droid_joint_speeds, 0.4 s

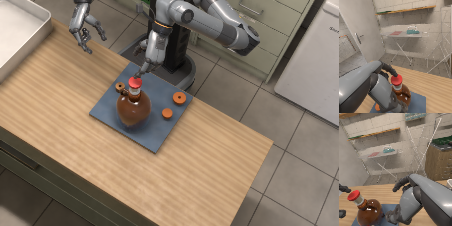R joints 100 47 -74 97 -98 47 -82, 523 168 295, -9 71 -70, 99 1 -11, 35, tips 17 11 123, 27 81 125, 6 44 74, -13 40 67. L joints 11 80 27 120 -111 98 -95, 483 333 305, 33 -34 -88, -60 -79 8, 47, tips 17 -3 123, 27 -89 125, 6 -44 75, -13 -40 67. Torso joints 578. Camera 1087 875 1476, -41 -26 -88, -68 73 10

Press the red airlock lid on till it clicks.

[0.01, -0.01, 0.00, -0.01, 0.00, 0.00, 0.00, 0.64, 0.000, 0.000, 0.000, 0.000, 0.000, 0.000, 0.000, 0.000, 0.000, 0.000, 0.000, 0.000, -0.32, -0.32, 0.58, -0.02, 0.05, 0.04, -0.38, 0.51, 0.000, 0.000, 0.000, 0.000, 0.000, 0.000, 0.000, 0.000, 0.000, 0.000, 0.000, 0.000, 0.000]
